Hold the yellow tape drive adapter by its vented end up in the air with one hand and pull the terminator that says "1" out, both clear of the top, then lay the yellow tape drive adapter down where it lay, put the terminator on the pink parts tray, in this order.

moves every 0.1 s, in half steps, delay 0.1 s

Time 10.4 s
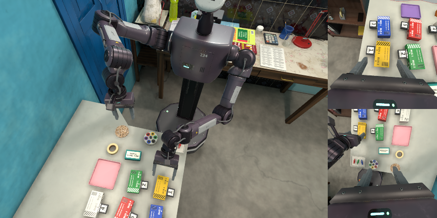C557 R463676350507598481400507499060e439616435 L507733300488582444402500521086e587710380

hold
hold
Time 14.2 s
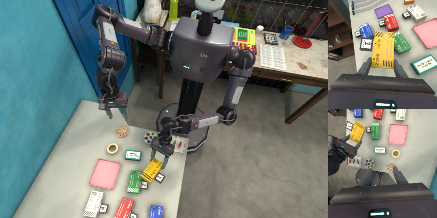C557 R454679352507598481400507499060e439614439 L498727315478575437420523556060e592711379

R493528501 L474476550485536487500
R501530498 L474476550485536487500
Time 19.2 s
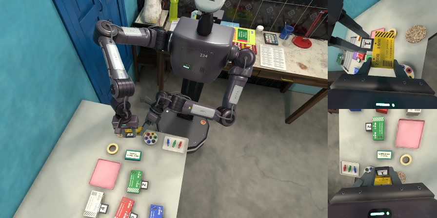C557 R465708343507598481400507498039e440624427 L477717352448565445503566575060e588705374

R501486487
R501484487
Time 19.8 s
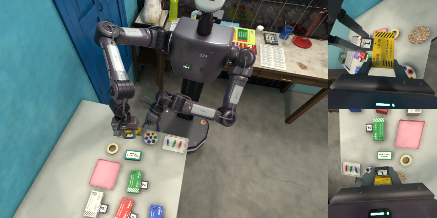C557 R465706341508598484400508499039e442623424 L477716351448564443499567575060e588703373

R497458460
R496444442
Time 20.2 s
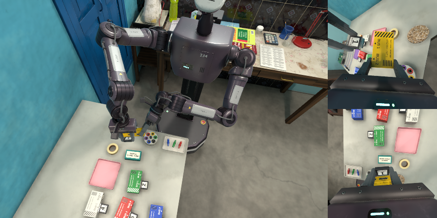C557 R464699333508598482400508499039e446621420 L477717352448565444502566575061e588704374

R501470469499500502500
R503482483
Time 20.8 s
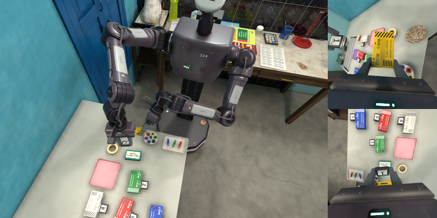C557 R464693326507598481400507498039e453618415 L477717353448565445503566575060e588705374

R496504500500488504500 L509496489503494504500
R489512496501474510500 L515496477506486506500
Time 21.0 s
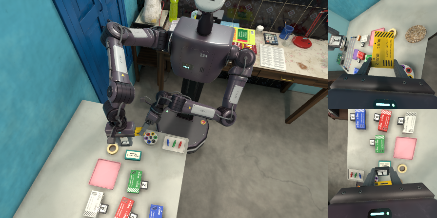C557 R464693326507598481400507498039e453618415 L477717353448565445503566575060e588705374

R482520492501464514500 L521498466509480509500
R478524490501456519500e520514472 L524500461509476512500
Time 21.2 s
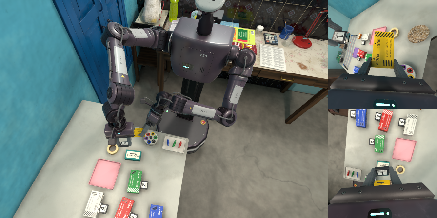C557 R462694325505598482401503489039e454618414 L478717350450565444498564577060e588705374

R475524491503450520500e517524470 L529498452511470513500
R474526490503448520500e516524472 L531498449513466514500
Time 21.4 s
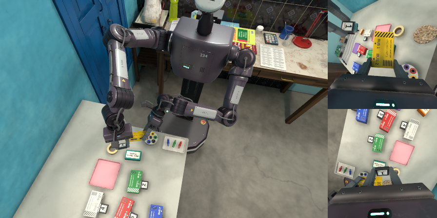C557 R459697324502599483404497472039e456619412 L481717345452565442488561578060e590706374

R472526489502448522500e514524476 L532502447515466515500
R474526490502448522500e513524477 L532504447515466515500
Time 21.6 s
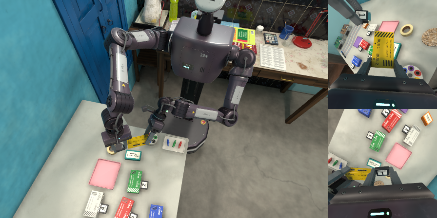C557 R456700322498599484412491454039e457621409 L484717340456566439475556579060e591706375

R475526491503448520500e509526480 L533504445515466515500
R474526490503448520500e505530482 L532504447515466515500
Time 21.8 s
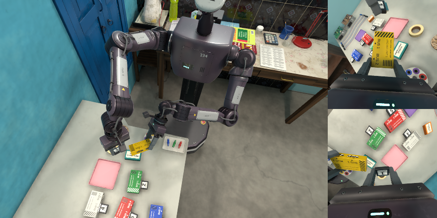C557 R453703321493598484424484437039e458623407 L487718333461568438461549578060e592707376

R475528488502448522500e503528486 L534508448515466515500
R475528488500448521500e501526487 L531512449513466514500
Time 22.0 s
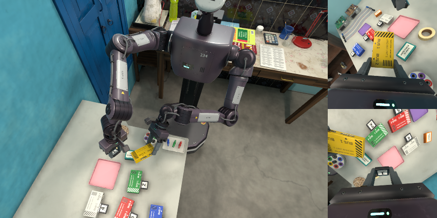C557 R450706319489598483439480423039e458626406 L491719327465569437449542575060e592708376

R475526488500448521500e495532488 L531514449513464514500
R476526489503448520500e496532491 L530516450514464517500
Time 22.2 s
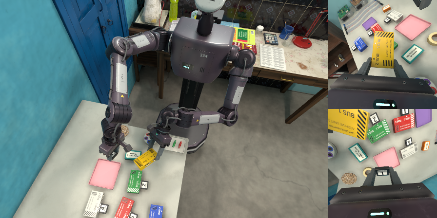C557 R447710318485597481458476412039e457628405 L494720321470571437437535569060e592708377

R476528489503448520500e494530494 L531520453514466517500
R476528489502448522500e491530495 L531526453515466515500
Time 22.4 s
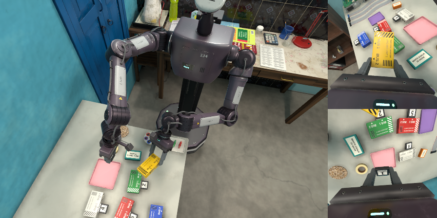C557 R444713316482596479478475406039e456631405 L497722315474573437426527561060e592709377

R476528489502448522500e492528498 L529532457515466515500
R477526487501448519500 L524536461513466514500
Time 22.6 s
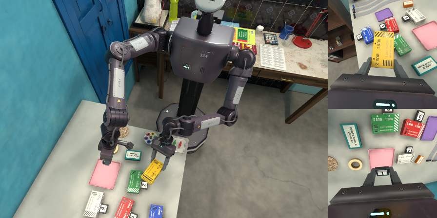C557 R441716315479595476499475403039e454634405 L501726310478575438417519552060e592709377

R478528490503448520500 L522542469513466514500
R481528489502448522500e491524500 L519546474513468514500
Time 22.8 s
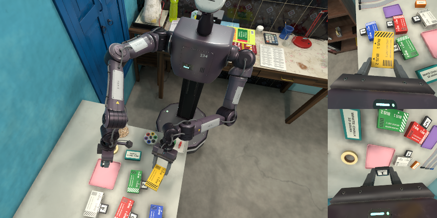C557 R438720313477593472520476405039e453636405 L503730305482578440410512542060e591709377

R483530490501448519500e486532501 L515552481509474512500
R483532490501448519500e487530502 L512554486507482508500
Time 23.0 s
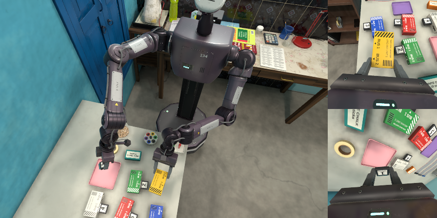C557 R436723311476592468541480411039e452638406 L505736302486580442405505530060e590709378

R485532489502446522500e490532501 L508552493503490504500
R486532492502448522500e492528502 L505546498
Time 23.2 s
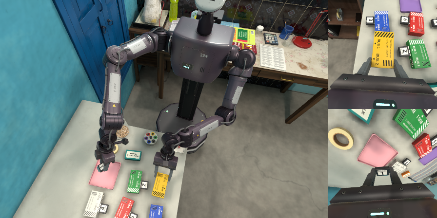C557 R433727310476590464559484421039e450640407 L506742300487581443403501523060e590709378

R490530494501452519500e493526501 L504536500
R493528496502456517500e493530501 L504522500
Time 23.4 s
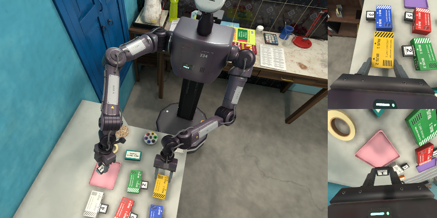C557 R432731309477589460575490434039e448643408 L506747300488581443402501522060e591709378

R497524498502464513500 L503508502
R500516500500474509500 L501502503
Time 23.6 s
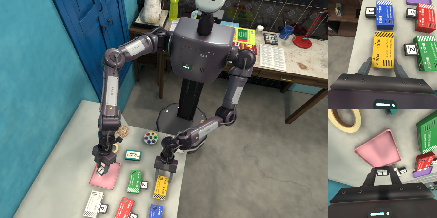C557 R430734308478587457586496448039e447646409 L507750299488581443402501522060e591709378

R502506501499486506500
hold
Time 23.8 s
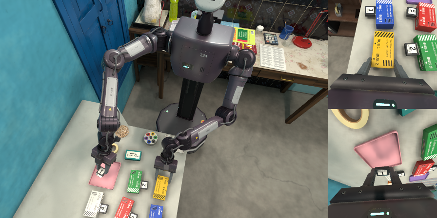C557 R430737307480587455591499458039e446647409 L507751300488581443402501522060e591709378

L503498502
R503496502500500500500
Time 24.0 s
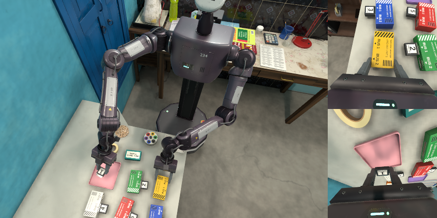C557 R430737307479586454591500459039e446647409 L507751300488581443402501522060e591709378

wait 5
L503498502500500500526
hold
L502498501
hold
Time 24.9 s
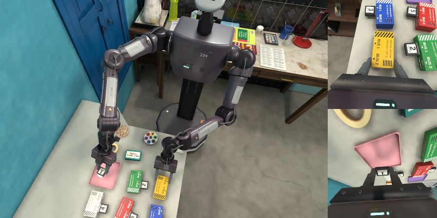C557 R430737307480587454591500459039e446647409 L507751300488581443402501522060e591709378

hold
hold
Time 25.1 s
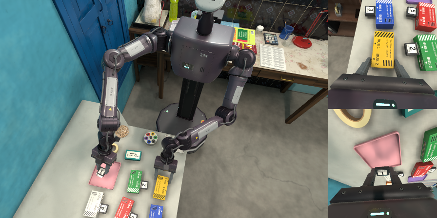C557 R430737307480586454591500459039e446647409 L507751300488581443402501522073e591709378

hold
hold
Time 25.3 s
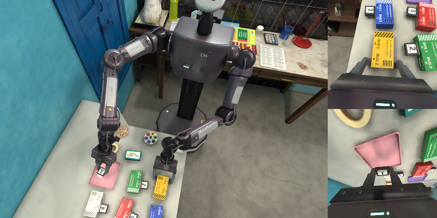C557 R430737307480587454591500459039e446647409 L507751300488581443402501522086e591709378

L503486502
L505462503
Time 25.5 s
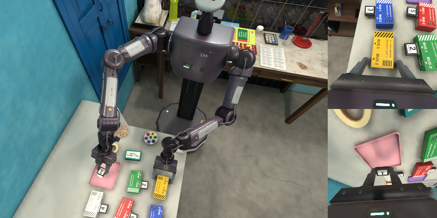C557 R430737307480587454591500459039e446647409 L507751300488581443402501522086e591709378

L509438509
L515420518
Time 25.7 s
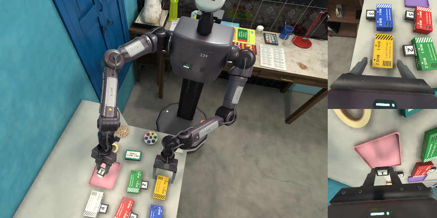C557 R430737307480587454591500459039e446647409 L507745300488581443402501522086e591709378

L526416531
L538418547
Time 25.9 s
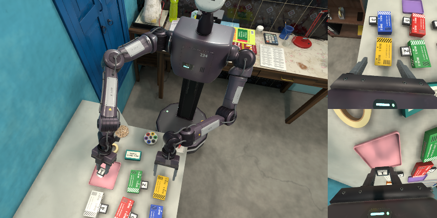C557 R430737307480587454591500459039e446647409 L509736302488581443402501522086e592709378

L547432556
L551448561
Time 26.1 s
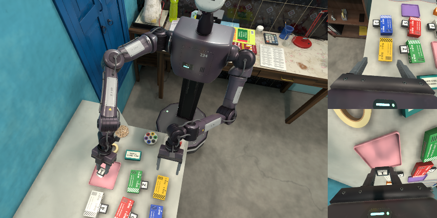C557 R430737307480587454591500459039e446647409 L513728308487581443402500522086e593712381

L548464557
L539478545
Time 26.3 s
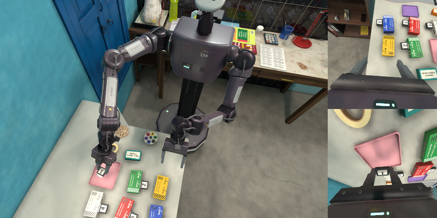C557 R430737307480586454591500459039e446647409 L518723314487581443402500522086e595715385

L525490530
L511496513
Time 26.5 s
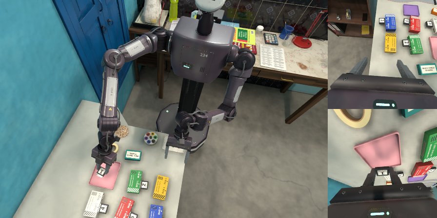C557 R430737307480586454591500459039e446647409 L522721319487581443402500522086e597718389

L504498505
hold
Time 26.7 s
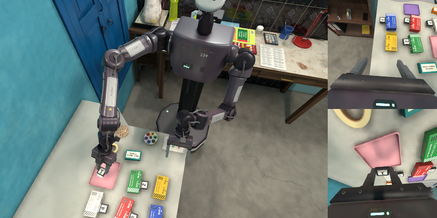C557 R430737307480587454591500459039e446647409 L523721320488581443402501522086e597719390

hold
hold
R503516506500498500500
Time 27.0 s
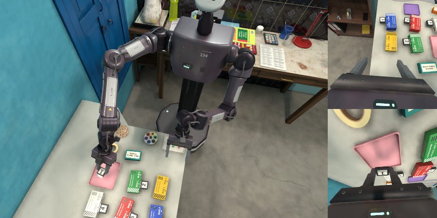C557 R430737307480587454591500459039e446647409 L523721320488581443402501522086e597719390

R506538510
R504548509e505542491
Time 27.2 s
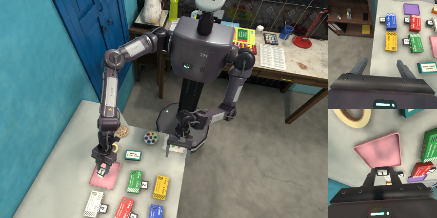C557 R430738308480587454592500460039e446648409 L523721320488581443402501522086e597719390

R503546506e505544491
R504536505 Le502500497
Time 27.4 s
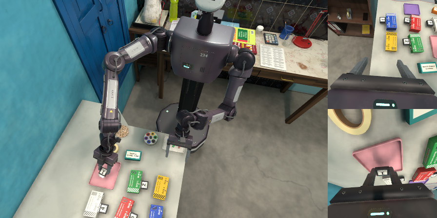C557 R431744308480587454592500460039e446651409 L523721320488581443402501522086e597719390

R503522502500500500500
R505510503
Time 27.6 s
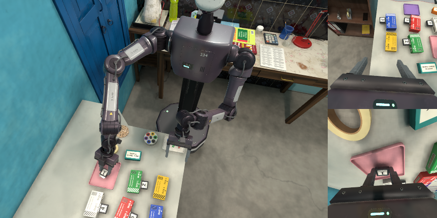C557 R430749309480587454592500460039e446655409 L522721320488581443402501522086e598719390

hold
hold
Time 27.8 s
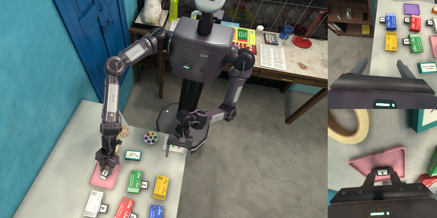C557 R431750309480587455592500460039e446656408 L523721320488581443402501522086e598719390

R501498503
R501498503500500500513
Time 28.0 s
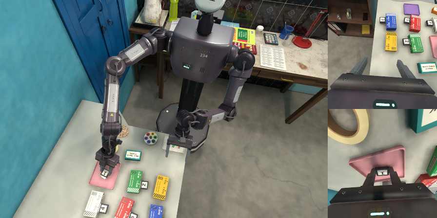C557 R431750309480587455592500460039e446656408 L523721320488581443402501522086e598719390

hold
hold
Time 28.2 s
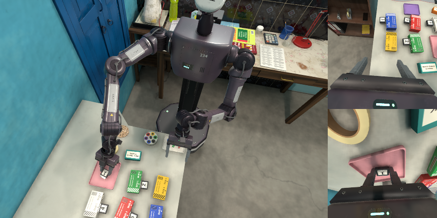C557 R431750309480587455592500460039e446656408 L523721320488581443402501522086e598719390

hold
R503494504
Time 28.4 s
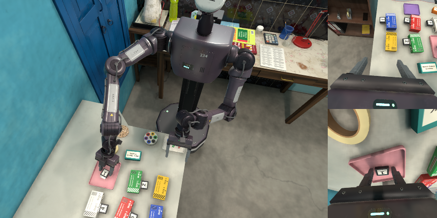C557 R431750309480587455592500460052e446656408 L523721320488581443402501522086e598719390

R504476505
R505454507
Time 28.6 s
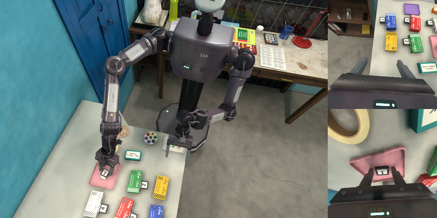C557 R431750309480587455592500460052e446656409 L523721320488581443402501522086e598719390

R510436519
R515428534
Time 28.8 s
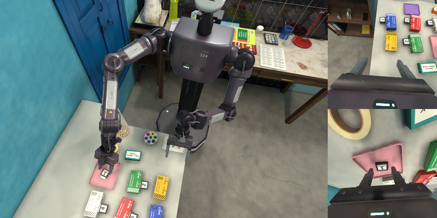C557 R431744310480587455592500460052e445653410 L523721320488581443402501522086e598719390

R522424547e474446538
R526426556e474450543
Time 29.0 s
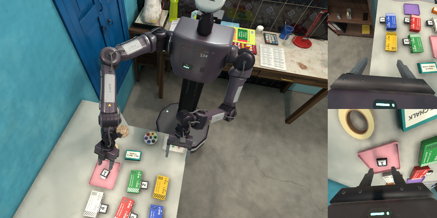C557 R433736314480587454592500460052e441648414 L523721320488581443402501522086e598719390

R527436559
R526448556
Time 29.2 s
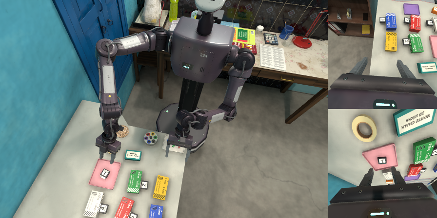C557 R436728320480587454592500460052e438642420 L523721320488581443402501522086e598719390

R522460547
R517472535
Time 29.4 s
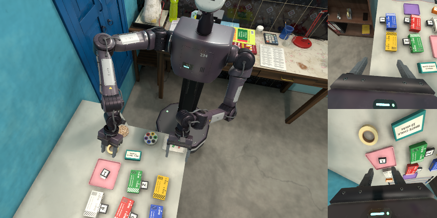C557 R438722326480587454592500460052e434639426 L523721320488581443402501522086e598719390

R510486519
R506496506
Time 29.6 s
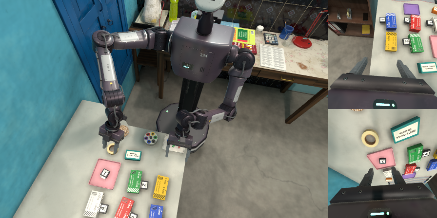C557 R439720329480587454592500460052e433637429 L523721320488581443402501522086e598719390

hold
hold
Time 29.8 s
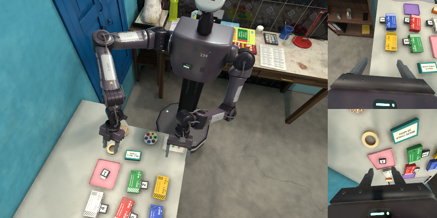C557 R440720329480587454592500460052e433637429 L523721320488581443402501522086e598719390

hold
hold
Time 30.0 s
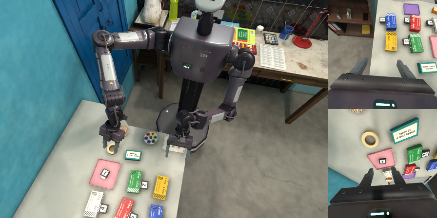C557 R440720329480587455592500460052e433637429 L523721320488581443402501522086e598719390

hold
hold
